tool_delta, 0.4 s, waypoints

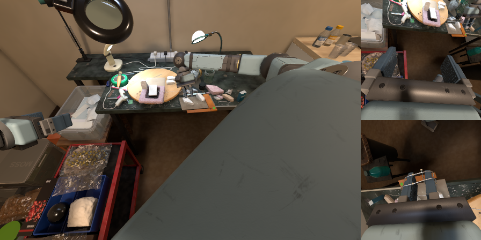R 45 495 557, 24 81 -54, -96 28 0, 20. L -379 320 251, 21 53 82, 98 -13 -16, 94. Camera 1407, 0 79 62, 100 0 0

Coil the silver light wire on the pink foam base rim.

R490498498503493504501 L500500500
